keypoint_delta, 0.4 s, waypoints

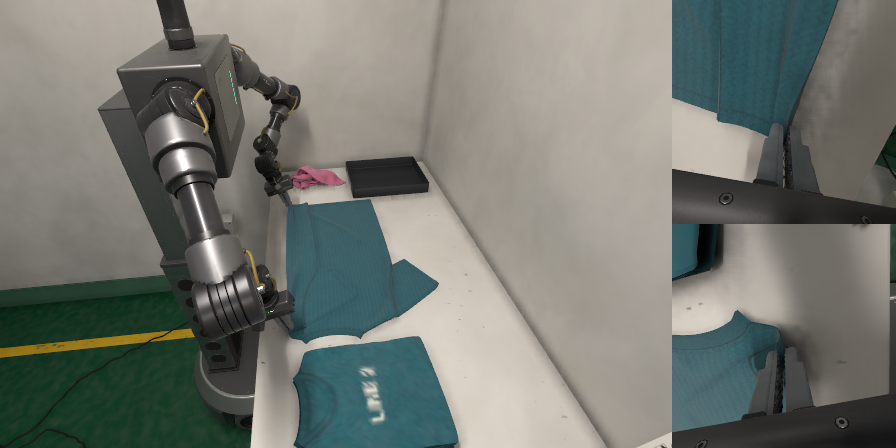R -164 846 611, 31 95 3, -95 31 -10, 5. L -230 843 1236, 31 95 3, -95 31 -10, 4. Base. Camera 875, -2 61 79, 100 3 0

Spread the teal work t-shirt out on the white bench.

R499500500525492502479508498 L500501500476507498525491503 B500500501
